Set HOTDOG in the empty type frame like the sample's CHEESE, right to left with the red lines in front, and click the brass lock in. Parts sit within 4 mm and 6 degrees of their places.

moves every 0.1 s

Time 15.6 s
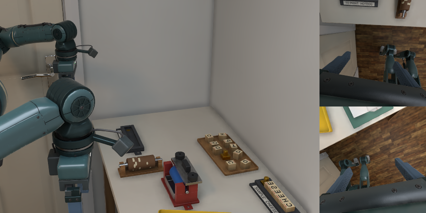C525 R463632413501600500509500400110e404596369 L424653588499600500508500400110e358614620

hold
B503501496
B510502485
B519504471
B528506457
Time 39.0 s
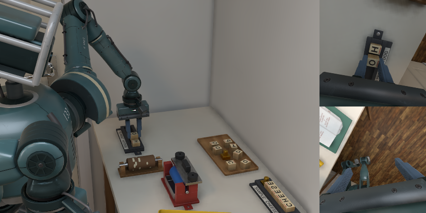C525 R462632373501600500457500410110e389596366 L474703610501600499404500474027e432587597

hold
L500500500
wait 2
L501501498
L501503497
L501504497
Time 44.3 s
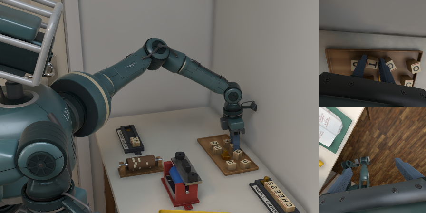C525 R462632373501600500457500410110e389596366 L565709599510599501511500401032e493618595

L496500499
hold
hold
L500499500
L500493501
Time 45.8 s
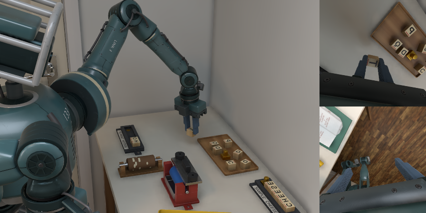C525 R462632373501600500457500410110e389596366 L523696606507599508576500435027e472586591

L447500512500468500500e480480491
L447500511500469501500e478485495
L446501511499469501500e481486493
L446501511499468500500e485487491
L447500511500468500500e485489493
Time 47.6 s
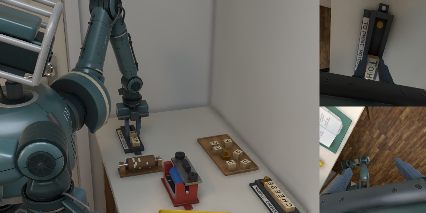C525 R462632373501600500457500410110e389596366 L472704616497599510596500526027e457578590

L500503499
L500505499
L500506499
L500505499
L501504499
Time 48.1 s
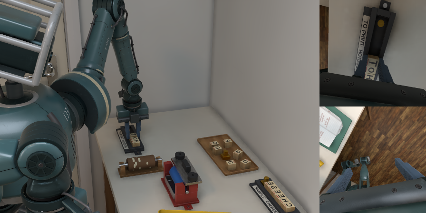C525 R462632373501600500457500410110e389596366 L472706615497599510596500526027e460580591

L501503499
L500502499
hold
L500501499
hold
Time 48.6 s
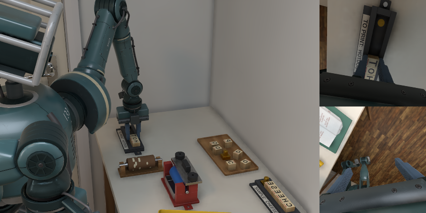C525 R462632373501600500457500410110e389596366 L472707615497599510596500527027e461580591

L500500499500500500511
hold
hold
hold
L500500501
L500496501
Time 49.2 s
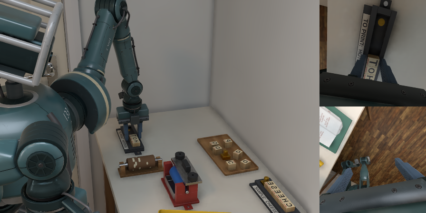C525 R462632373501600500457500410110e389596366 L472707615497599510596500527038e461580591

L500489500
L509482497
L523479493499499500500
L539483488498498500500
L552490485498497499500e511502498
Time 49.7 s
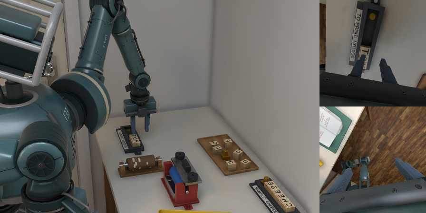C525 R462632373501600500457500410110e389596366 L482698612497600509596500528038e459575586

L558497483497496499500e513511507
L559499483497496499500e514517513
L560500483497496499500e520518511
L560500483497496499500
L559500483498496499500
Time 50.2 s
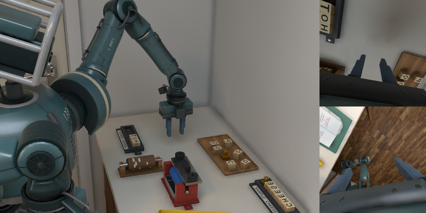C525 R462632373501600500457500410110e389596366 L514698604498600504594501535038e470584590

L559499483498496498500
L555500484497496498500
L550502485497497498500
L541505488498498499500e524521498
L531507491
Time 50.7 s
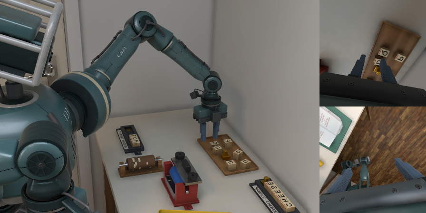C525 R462632373501600500457500410110e389596366 L543699596499600500591501542038e485596591

L520508494500499499500
L510508497
L504505499
hold
hold
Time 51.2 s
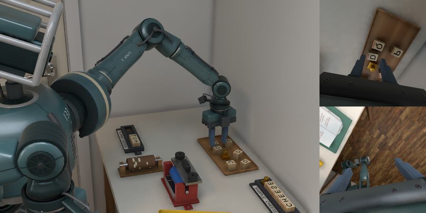C525 R462632373501600500457500410110e389596366 L549702595500600500591500542038e489600591

L499508500
L499515500
L500517500
L500513500500500500483
L499507500
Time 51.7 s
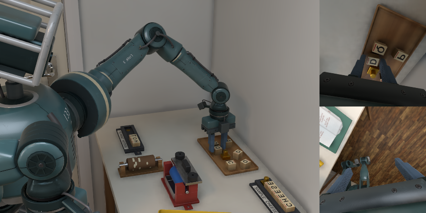C525 R462632373501600500457500410110e389596366 L548708595500600500591500543033e491604591

L500502500
hold
L500499500
L500494500
L499487500
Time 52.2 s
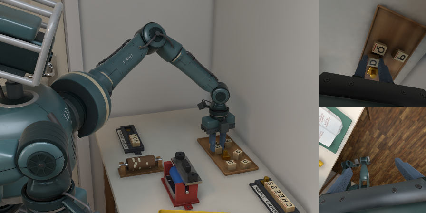C525 R462632373501600500457500410110e389596366 L548707595500600500591500542027e491604591

L494477502
L484470506e482475499
L468475512500502500500e473470501
L452485518500503500500e466472504
L444494521500504501500e463477505
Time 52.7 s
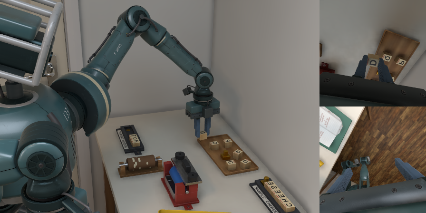C525 R462632373501600500457500410110e389596366 L532695600501600500592499540027e478591592

L443499521500504501500e464481504
L443501521500504501500e465484503
L444501521501504501500
L443501521501504501500
L443500521500503500500
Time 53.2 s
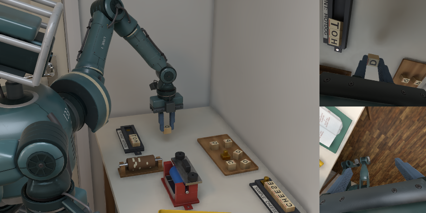C525 R462632373501600500457500410110e389596366 L500696611500600500595500532027e458582593

L444500521500503500500
L445501521500504501500
L450504519500504501500
L457507516
L469513511501501501500
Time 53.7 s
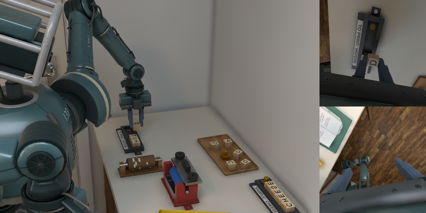C525 R462632373501600500457500410110e389596366 L474698620501600499596499527027e437582594

L481517507
L492515503
L498510501
hold
L500501500
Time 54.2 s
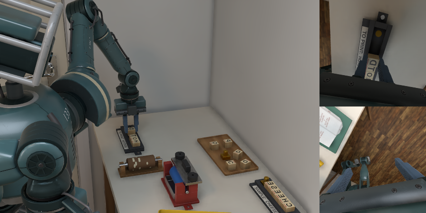C525 R462632373501600500457500410110e389596366 L470703621500600500596500527027e438585597

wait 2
L501501499
L501502497
L502503496
L502504497
L501505499
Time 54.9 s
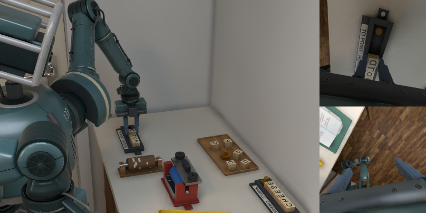C525 R462632373501600500457500410110e389596366 L471705620500600500596500527027e440585597

L500505500
L500505499
L500504499
L500503499
L500502500
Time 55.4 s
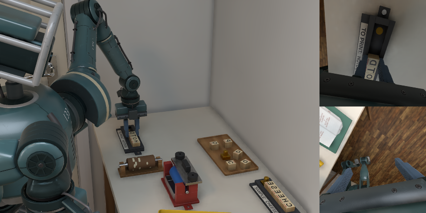C525 R462632373501600500457500410110e389596366 L471707620500600500596500527027e441586598

hold
hold
L500501500500500500511
hold
hold
hold
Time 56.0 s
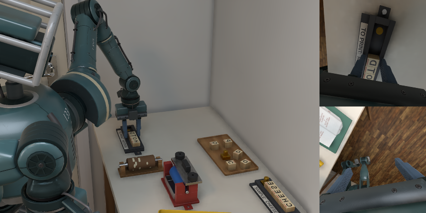C525 R462632373501600500457500410110e389596366 L471707620500600500596500527038e441586598

L500496500
L500490500
L507483496500499500500e499489491
L520478489499498499500e505486489
L534481482499497499500e514488490
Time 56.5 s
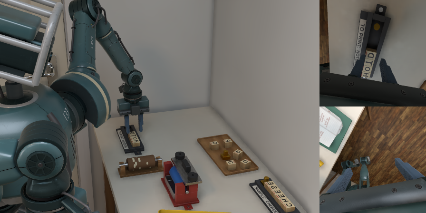C525 R462632373501600500457500410110e389596366 L475701618501600500596500528038e441582595

L547490476499495498500e526494494
L555496472498494497500e533499497
L557499470498493496500
L557500470498493496500
L557500471498493496500e529510501
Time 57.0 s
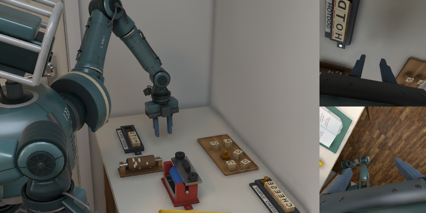C525 R462632373501600500457500410110e389596366 L504698603506600498592496539038e459581592

L557499471498493496500e529512500
L556499471498492496500
L557500471499492496500
L557500472499493496500
L556499471499493496500
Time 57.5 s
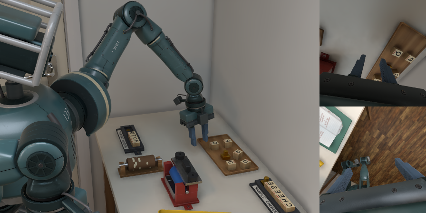C525 R462632373501600500457500410110e389596366 L535698588512599497585491552038e477588590

L556499471499493496500
L554500473499494496500e534514483
L549501475499494496500
L542503479499496497500
L533506484499498498500
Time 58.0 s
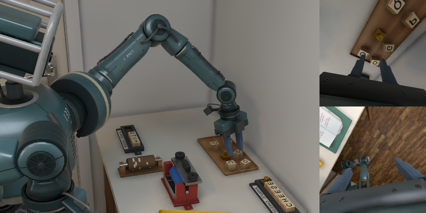C525 R462632373501600500457500410110e389596366 L563699575518598497578487561038e495596581

L522508489500499498500
L512508494
L505505498
hold
hold
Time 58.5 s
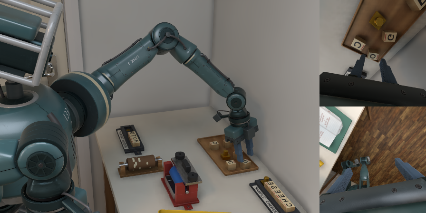C525 R462632373501600500457500410110e389596366 L569702572520598498577486562038e500600578

hold
L502508501
L502515502500499500500
L502516502
L501512501500500500484
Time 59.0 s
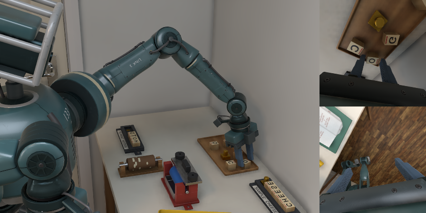C525 R462632373501600500457500410110e389596366 L570708572520598498577486563038e502604578

L500507500
hold
hold
L499500500
L499494500
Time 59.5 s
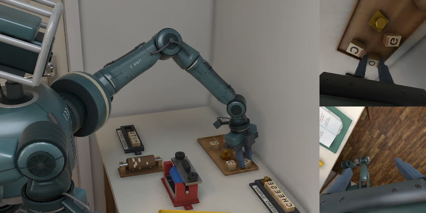C525 R462632373501600500457500410110e389596366 L570708572520598498577486563027e503605578

L499485501
L492474505500503500500e486483506
L482469510500508501500e476479514
L472475516500519501500e467487528
L464488519500530501500e463498536
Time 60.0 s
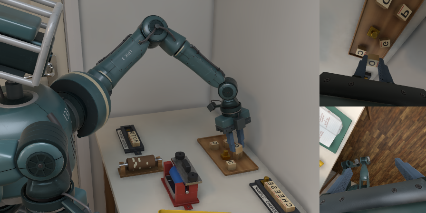C525 R462632373501600500457500410110e389596366 L560696577518598494588487545027e492597585

L462497519500537502500e464506535
L464500518501539502500e469509528
L464501518501539502500e472507522
L464501519501539502500e475504516
L464500519501539502500e478501512
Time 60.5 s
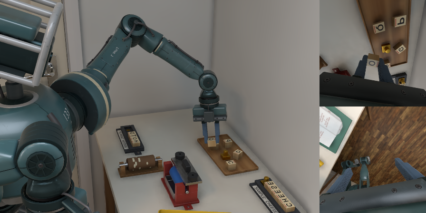C525 R462632373501600500457500410110e389596366 L540696587507598484596489474027e475600600

L464500520501539502500e480499509
L464500520502539502500e481497506
L464501519502539502500e482496504
L465500520502539501500e481495504
L465500521502540501500e482494503
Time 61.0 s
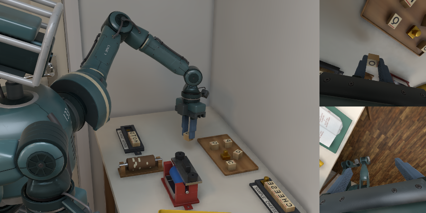C525 R462632373501600500457500410110e389596366 L520695597493599486554492416027e464598603

L465500520502539501500e482493501
L466500520502539501500e481492500
L465500521502539501500
L466500521502539500500
L466500521502539500500
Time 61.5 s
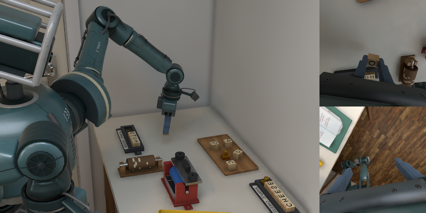C525 R462632373501600500457500410110e389596366 L501695608486599498483495402027e452594603

L467500521503539500500
L467500521502540500500
L467500520502539499500
L467500520502539499500
L468501520502538499500
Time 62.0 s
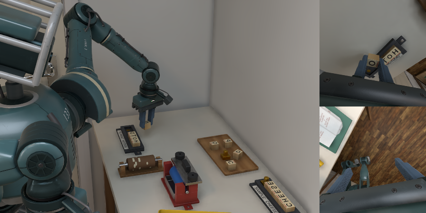C525 R462632373501600500457500410110e389596366 L483696619491599510420499440027e435591601

L468503520501534499500
L469506519501529500500
L474511515501519500500
L481516511500510500500
L490515506
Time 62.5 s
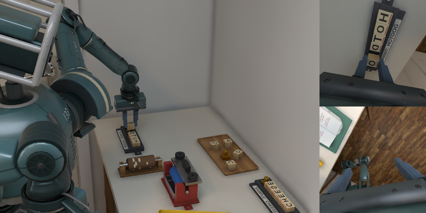C525 R462632373501600500457500410110e389596366 L469701627496599513404500474027e421593599

L498511502
L500506500
hold
L500500500
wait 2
L501501498
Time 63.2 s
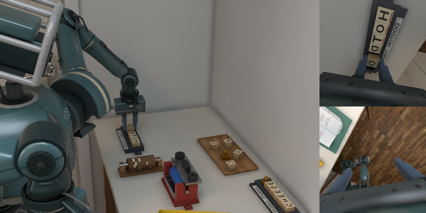C525 R462632373501600500457500410110e389596366 L469704627496599513404500474027e422595600

L502503496501501500500
L502504496
L500504497
L500505499
L501505499
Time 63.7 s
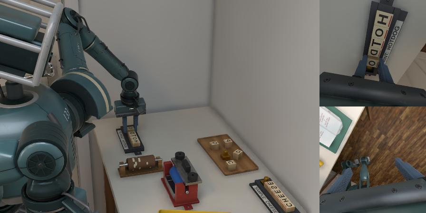C525 R462632373501600500457500410110e389596366 L469706625496599514403500475027e424595601

L501505499
L500504499
L500503500
L500502500
hold
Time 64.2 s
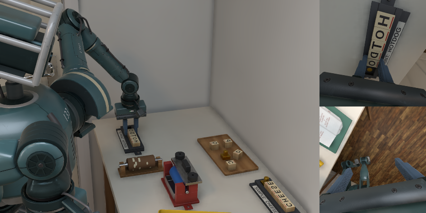C525 R462632373501600500457500410110e389596366 L470708625496599514403500475027e425596602

hold
L500500499500500500511
hold
hold
hold
L500497500
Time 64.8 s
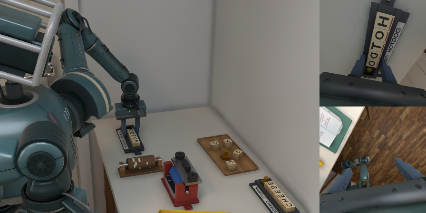C525 R462632373501600500457500410110e389596366 L470708625496599514403500475038e425596602

L500491500
L506484498
L517478493499499499500
L532480487498496499500
L545488482497492498500
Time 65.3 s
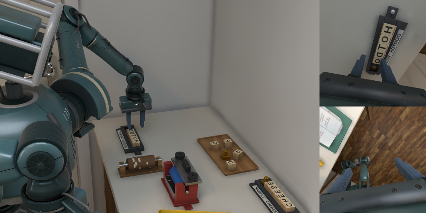C525 R462632373501600500457500410110e389596366 L477699622497599513404501472038e426593600

L554495478496490497500
L557499477495489496500
L556500477495489496500
L556500477496489496500
L556500478496489496500
